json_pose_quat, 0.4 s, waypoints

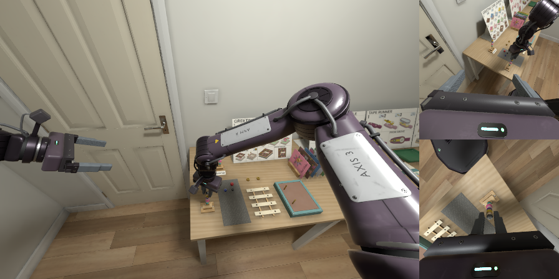R 476 -48 151, 0 0 -100, 58 82 0, 21. L 497 278 419, 39 -68 -62, -88 -47 -5, 110. Base. Camera 141 -9 734, 77 -11 -63, -14 -99 0
{"right": {"position": [0.476, -0.048, 0.151], "rotation": [0.000, -0.302, -0.953, -0.002], "gripper": 0.021}, "left": {"position": [0.497, 0.278, 0.419], "rotation": [0.205, 0.766, -0.474, 0.383], "gripper": 0.110}, "base": [0.000, 0.000, 0.000]}

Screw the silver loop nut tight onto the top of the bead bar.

{"right": {"position": [0.477, -0.048, 0.152], "rotation": [0.000, -0.304, -0.953, -0.002], "gripper": 0.000}, "left": {"position": [0.497, 0.277, 0.419]}}
